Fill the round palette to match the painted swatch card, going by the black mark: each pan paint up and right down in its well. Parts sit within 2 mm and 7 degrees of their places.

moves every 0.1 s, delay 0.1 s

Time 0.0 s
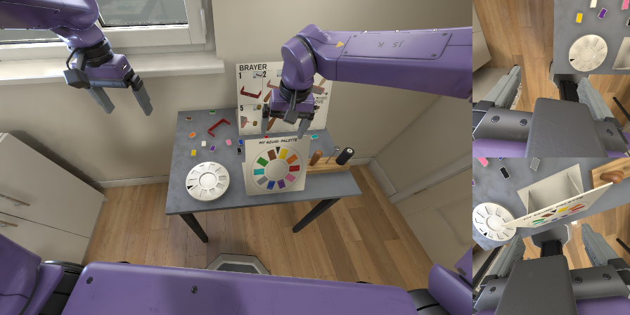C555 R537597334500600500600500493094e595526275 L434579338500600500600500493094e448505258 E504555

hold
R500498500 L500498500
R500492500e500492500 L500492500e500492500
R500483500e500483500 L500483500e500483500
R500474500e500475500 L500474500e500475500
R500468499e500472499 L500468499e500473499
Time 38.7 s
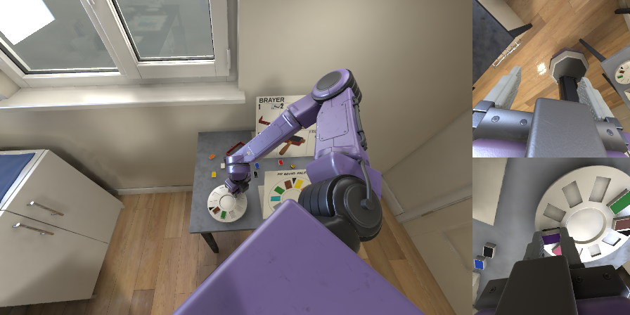C554 R506679328500600500425500434029e566567343 L377580254500600500574500567094e445505208 E458554

R500506500
R500504500
hold
hold
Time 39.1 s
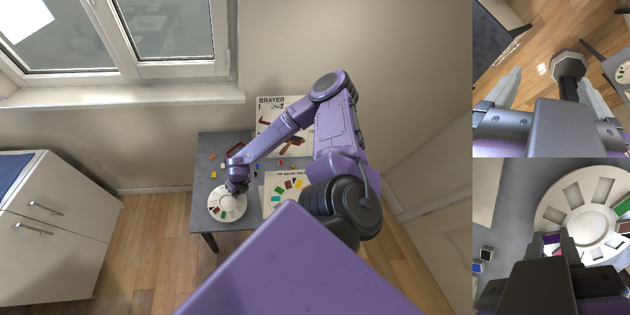C554 R506681327500600500425500434029e565568343 L377580254500600500574500567094e445505208 E458554

R500501500500501500515
R500501500500501500510
hold
hold
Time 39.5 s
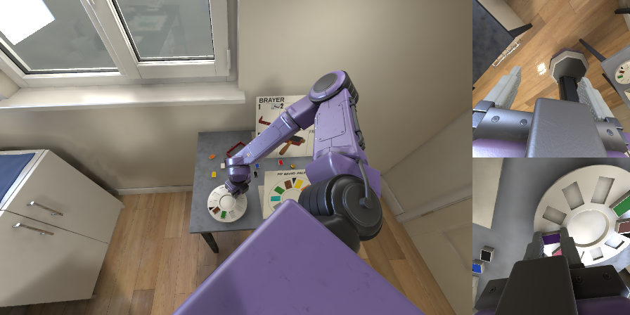C554 R506681328500600500424500435029e565569344 L377580254500600500574500567094e445505208 E458554

hold
hold
hold
hold
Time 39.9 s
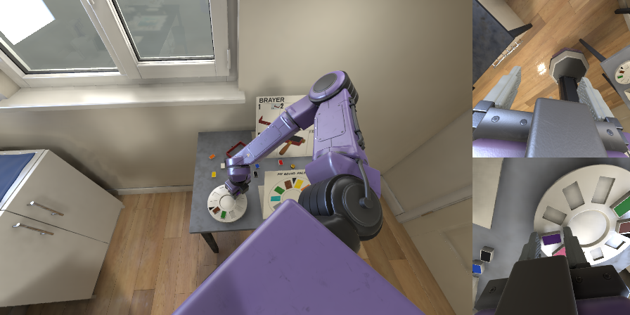C554 R506681327500600500424500435039e565569343 L377580254500600500574500567094e445505208 E458554

R500498499
R500493500
R501487502
R506482510500504500500
R511481520500509500500
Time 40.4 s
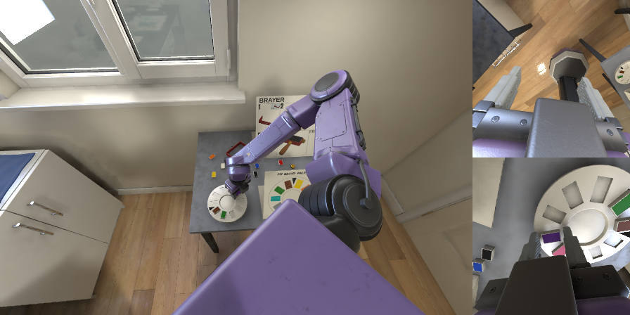C554 R506679328500600500424500435039e566568343 L377580254500600500574500567094e445505208 E458554

R517482531500514500500
R522485538500518500500
R527487543500521500500
R530491545500522499500
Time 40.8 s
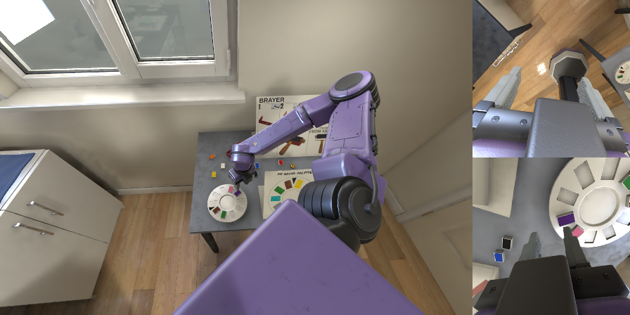C554 R511673336499600500416500446039e578567339 L377580254500600500574500567094e445505208 E458554

R533499544500522499500
R533508542500521499500
R532514538500520499500
R529517534500517499500
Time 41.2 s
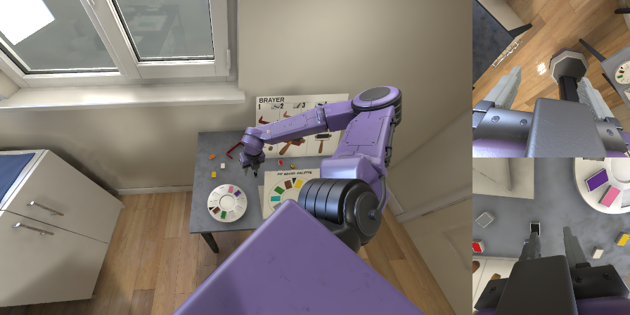C554 R521672351499600500405499469039e590572332 L377580254500600500574500567094e445505208 E458554

R523516527500512499500
R516513520501508500500
R508508512
hold
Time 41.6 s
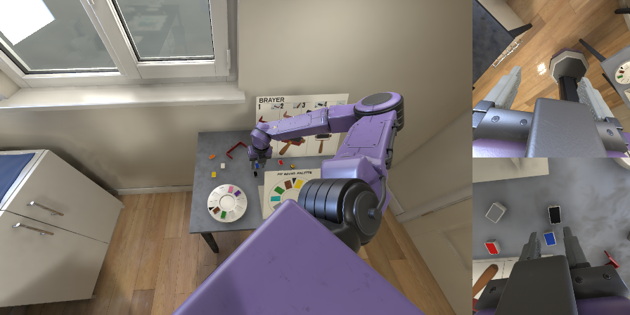C554 R530677361500600499401500485039e591574331 L377580254500600500574500567094e445505208 E458554

hold
hold
R500499500500500500489
hold
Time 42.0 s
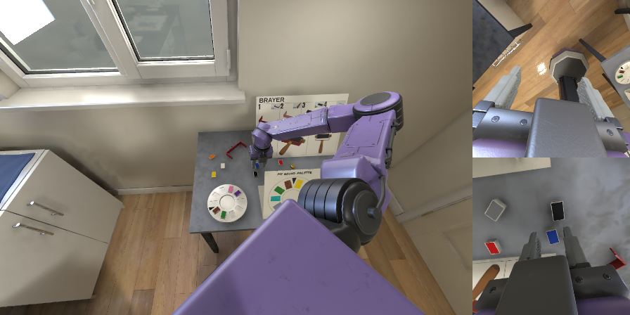C554 R531678363500600500401500487039e591574331 L377580254500600500574500567094e445505208 E458554

hold
hold
R500501500500499500500
R500505501500495499500
R500508502500492499500
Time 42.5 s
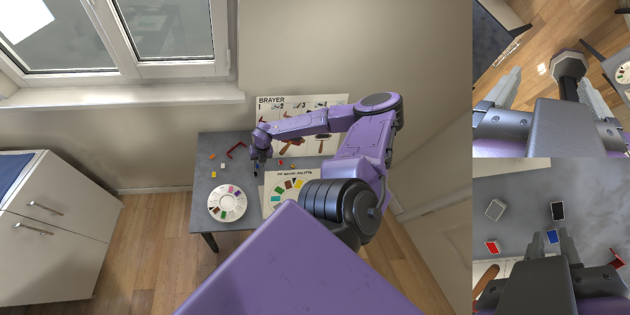C554 R531678363500600500401500486028e591574331 L377580254500600500574500567094e445505208 E458554

R500511502500493500500
R499512501500496500500
R500512500
R500509500
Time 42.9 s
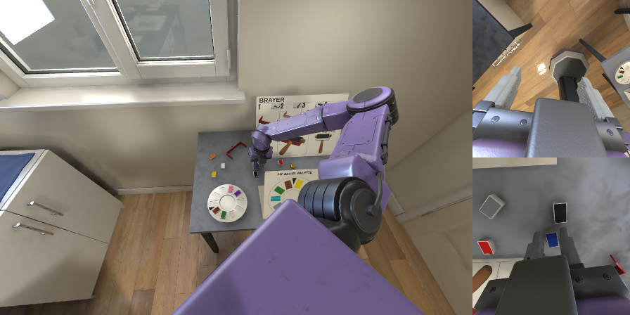C554 R531682363500600500402500479028e588573334 L377580254500600500574500567094e445505208 E458554

R500505500
R500502500
hold
hold
R500500500500500500486
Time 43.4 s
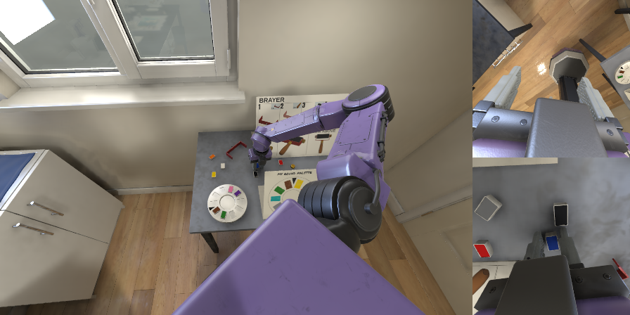C554 R531684363500600500402500479028e585572335 L377580254500600500574500567094e445505208 E458554

hold
hold
hold
R500499500
R500495500
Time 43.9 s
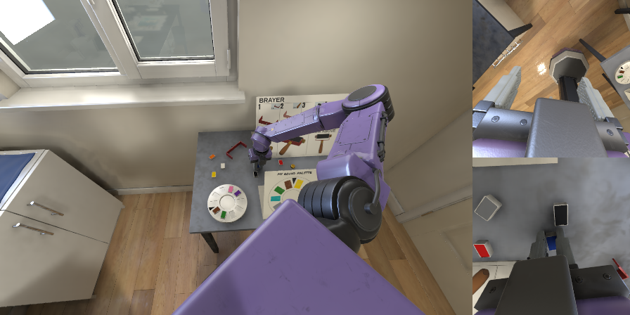C554 R531684363500600500402500479018e585572335 L377580254500600500574500567094e445505208 E458554

R499489499500499500500
R495481494500495500500
R491476488500491500500
R488475484500485500500
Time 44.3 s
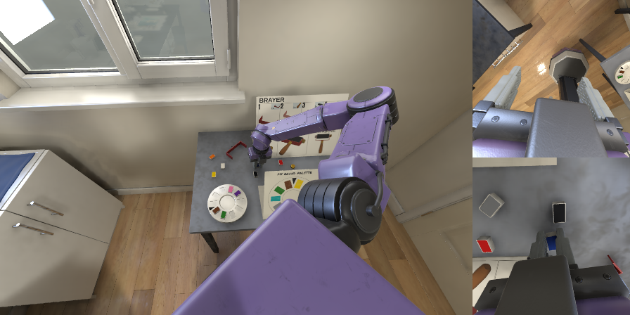C554 R530680362500600500403500476018e588572334 L377580254500600500574500567094e445505208 E458554

R487476483500481500500
R487480483499478500500
R487483483499477500500
R488486483499477500500
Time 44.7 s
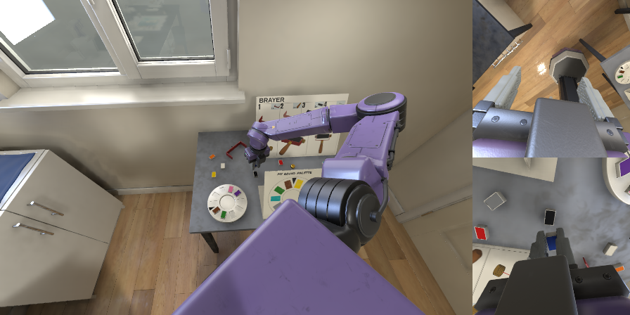C554 R525672357500600500411500455018e592574331 L377580254500600500574500567094e445505208 E458554

R488489483500477500500
R489491482500477499500
R488492482500477499500
R488494481499477499500
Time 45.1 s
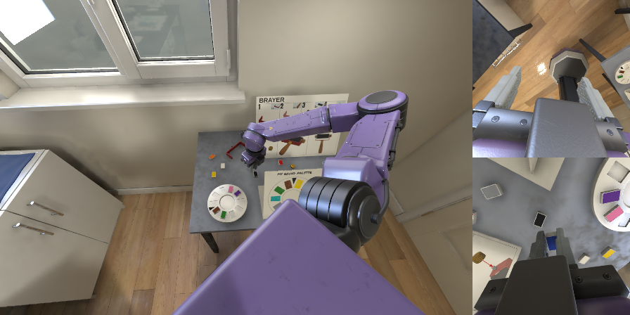C554 R521668351501600500426501433018e592573331 L377580254500600500574500567094e445505208 E458554

R487496480499477500500
R488498479499477500500
R488499478499477500500
R489501477499477499500
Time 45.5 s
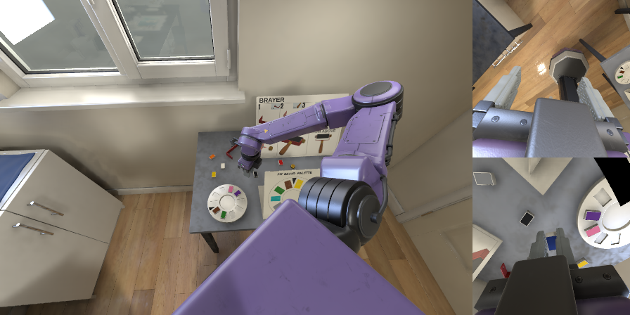C554 R517667344501600500447500415018e588568333 L377580254500600500574500567094e445505208 E458554

R489503477499477500500
R490505476500477500500
R491507475500477501500
R492509473500477501500
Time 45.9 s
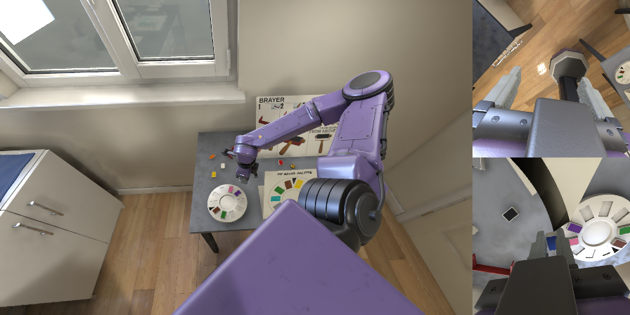C554 R514668336502600500472500404018e582565336 L377580254500600500574500567094e445505208 E458554

R493512472500477502500
R495516470500479502500
R497518470500482502500
R499518473500487501500
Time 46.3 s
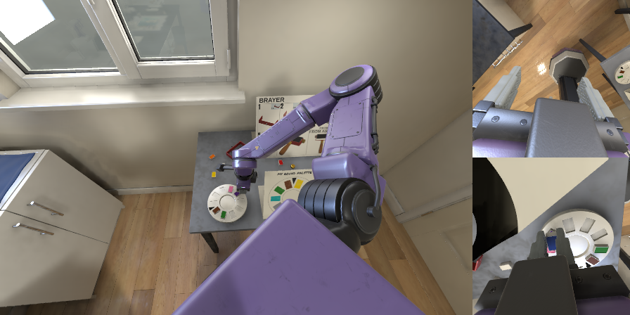C554 R511673327501600500498500400018e575563340 L377580254500600500574500567094e445505208 E458554

R500515479499491501500
R500510487
hold
hold
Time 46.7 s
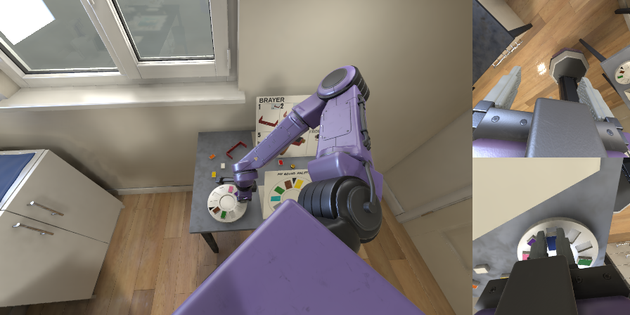C554 R511677320500600500509500400018e569565342 L377580254500600500574500567094e445505208 E458554

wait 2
R501502500
R502504500
R503506500
R502507501
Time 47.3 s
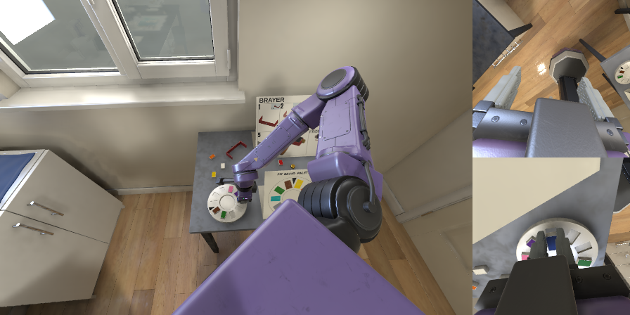C554 R512678320500600499508499400018e569565342 L377580254500600500574500567094e445505208 E458554

R501507501
R500507500
R500505500
hold
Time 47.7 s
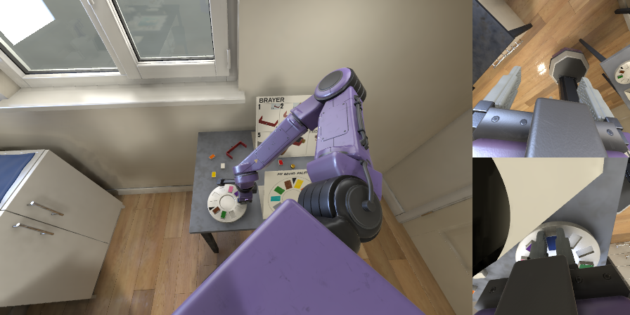C554 R512680320500600499509499400018e568567343 L377580254500600500574500567094e445505208 E458554

hold
R500501500500500500514
R500501500500500500507
hold
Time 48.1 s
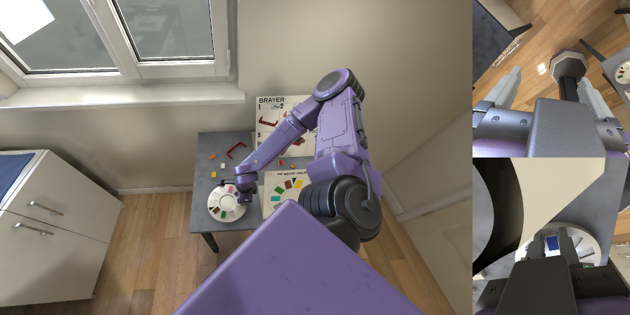C554 R512681320500600500508500400030e567567343 L377580254500600500574500567094e445505208 E458554

hold
R500498500
R500493500
R500487501
R500484511501498499500
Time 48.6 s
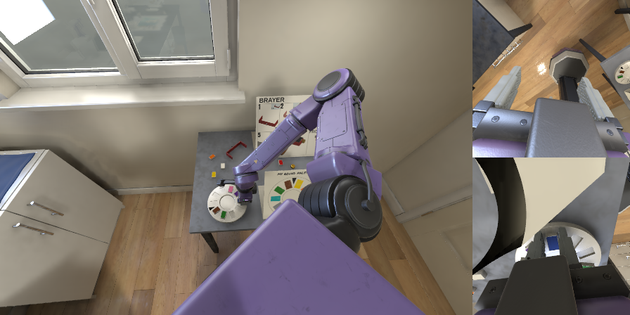C554 R512681320500600499509499400025e568567343 L377580254500600500574500567094e445505208 E458554

R500483523501496498500
R501482538501492497500
R504482547501489495500e509486494
R510482553501485495500e511486493
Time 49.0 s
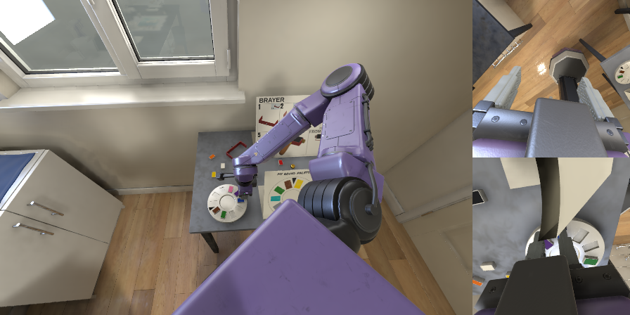C554 R512675326501600500512500401025e571563341 L377580254500600500574500567094e445505208 E458554

R518485554501482495500
R529490549501481498500
R538496541500480500500
R546502530499479502500e538500479
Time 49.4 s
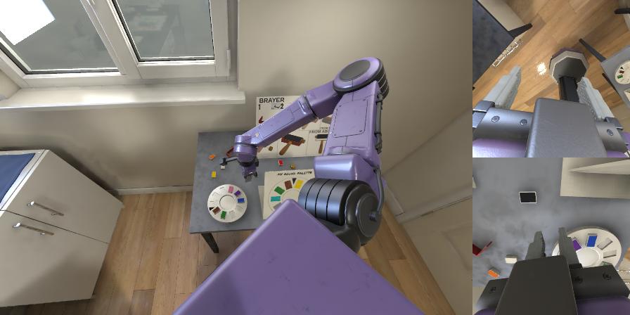C554 R517670344506600502531500405025e576559338 L377580254500600500574500567094e445505208 E458554

R551507522499478502500e529491480
R555511514499479503500e513476484
R556514509499480502500e496467491
R553515505499483502500e486469497
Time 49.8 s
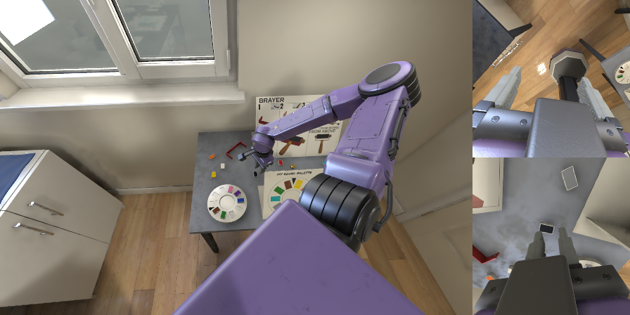C554 R533672353502600501554500416025e587556331 L377580254500600500574500567094e444505208 E458554

R547516502499487501500e484478501
R538514500499491500500e486487503
R528511498e488493504
R516507498500497500500e492496503
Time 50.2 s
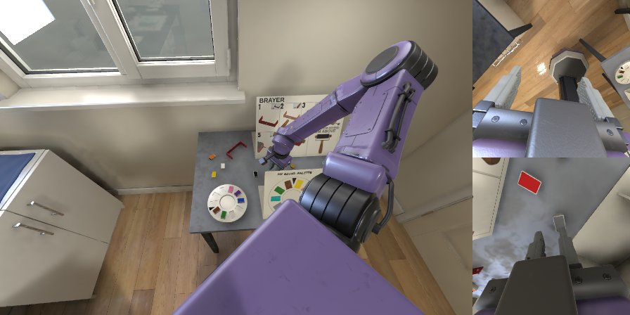C554 R550677354500600500567500426025e583548331 L377580254500600500574500567094e445505208 E458554

Re496498502
hold
hold
hold
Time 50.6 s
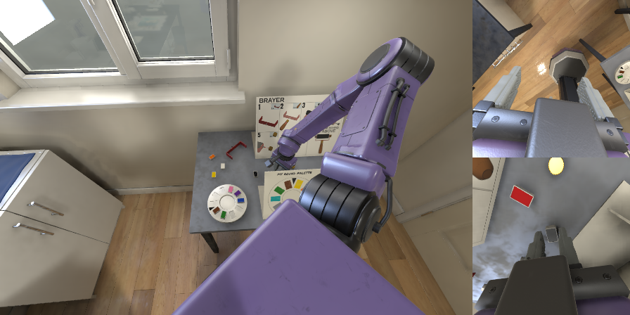C554 R554679354500600500570501428025e581547332 L377580254500600500574500567094e445505208 E458554

R499507500500499500500
R499513500500498499500
R499517499
R500514500
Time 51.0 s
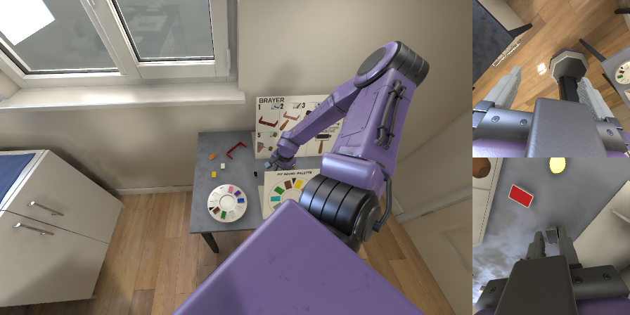C554 R554681354500600500570500429025e581549332 L377580254500600500574500567094e445505208 E458554

R500509500
hold
hold
hold
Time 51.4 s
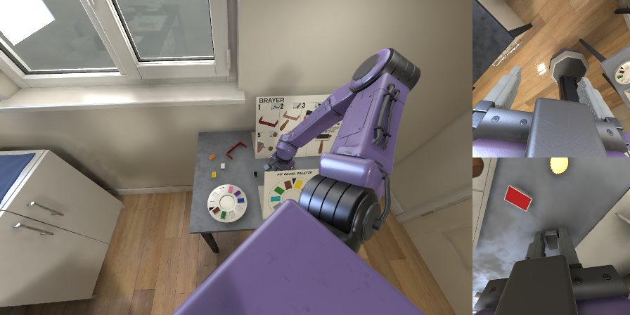C554 R554684354501600500571500429025e581552334 L377580254500600500574500567094e445505208 E458554

hold
R500500500500500500489
hold
hold
hold
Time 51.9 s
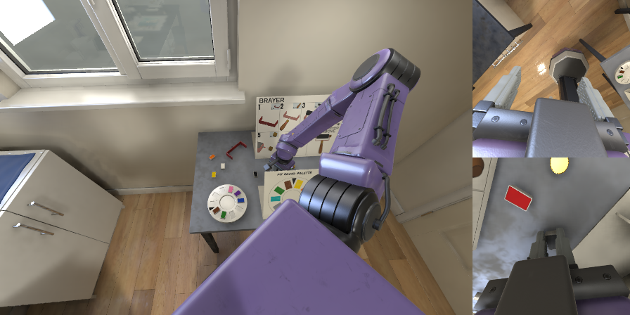C554 R554684354501600500571500429018e581552334 L377580254500600500574500567094e445505208 E458554

R500499500
R500495500
R498489500
R491481500500503500500
R481474500500507500500
R467469500501514499500
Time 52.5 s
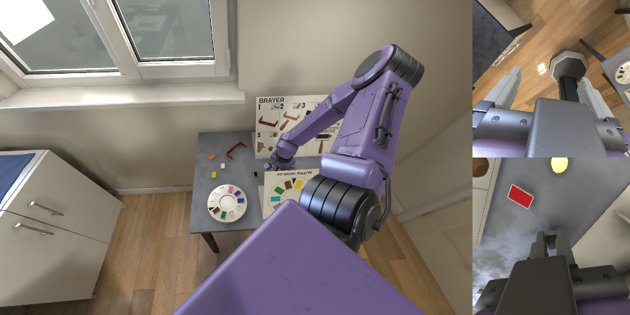C554 R553682354500600500570500429018e580550333 L377580254500600500574500567094e445505208 E458554

R455467500501518498500
R447470497502522497500
R444475494501523498500
R444482486501524499500
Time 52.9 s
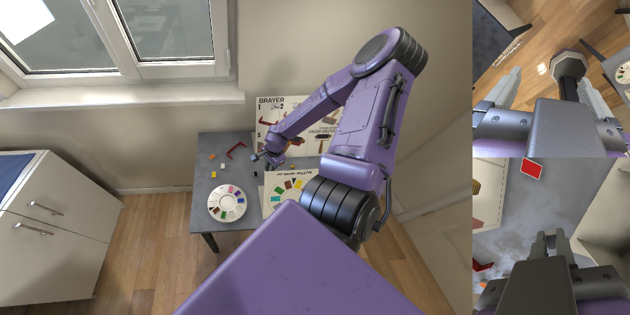C554 R540671354503600502556500417018e575543333 L377580254500600500574500567094e445505208 E458554

R445488481500524500500
R450493473500524501500e471500509
R455498469499524502500e472502508
R463502465499524503500e476503507
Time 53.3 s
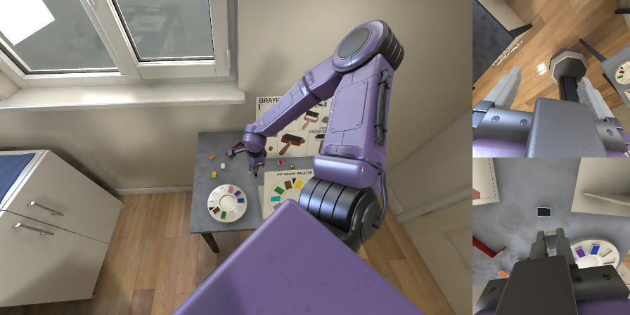C554 R521666348505600502530500405018e565542336 L377580254500600500574500567094e445505208 E458554

R470505464499524503500
R479506465500524503500
R485507466500524503500
R491508468500524502500
